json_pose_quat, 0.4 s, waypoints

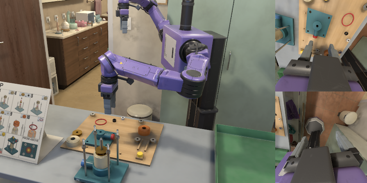R 360 -225 399, 0 0 -100, 0 -100 0, 94. L 489 341 164, 0 1 -100, -36 -93 -1, 53. Base. Camera 552 1303 676, -17 -90 -41, -98 18 3
{"right": {"position": [0.360, -0.225, 0.399], "rotation": [0.000, 1.000, 0.000, 0.000], "gripper": 0.094}, "left": {"position": [0.489, 0.341, 0.164], "rotation": [0.003, -0.983, 0.184, 0.000], "gripper": 0.053}, "base": [0.000, 0.000, 0.000]}

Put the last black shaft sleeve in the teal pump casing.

{"left": {"position": [0.459, 0.203, 0.074], "rotation": [-0.001, -0.983, 0.185, 0.000]}}
